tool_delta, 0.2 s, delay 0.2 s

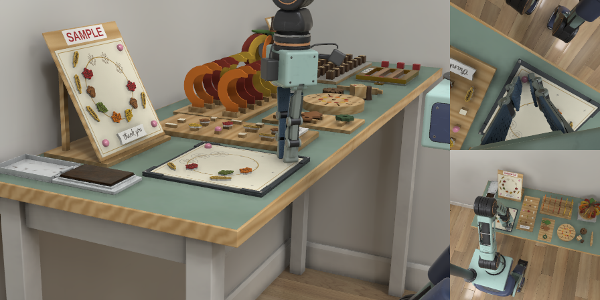R 119 374 1282, 0 100 0, 32 0 -95, 18. Base. Camera 401, 0 28 96, 100 -2 0

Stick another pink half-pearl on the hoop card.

R500500497500500500510 B500500500
